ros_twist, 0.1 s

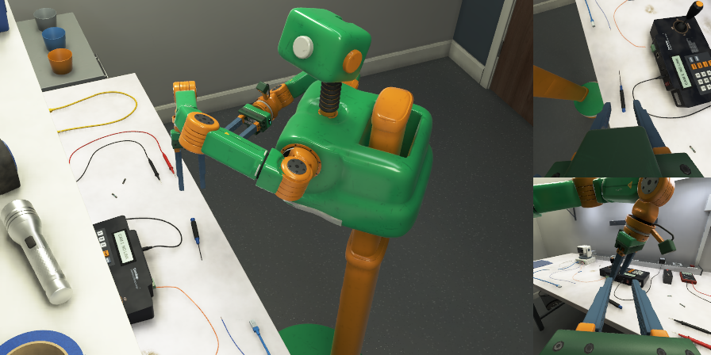R 316 -41 187, 32 94 -10, 94 -33 -9, 35. L 347 93 145, -23 38 -90, 85 53 1, 40. Camera -226 1249 1353, 23 -70 -68, -94 -35 4

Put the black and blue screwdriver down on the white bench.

finished: true
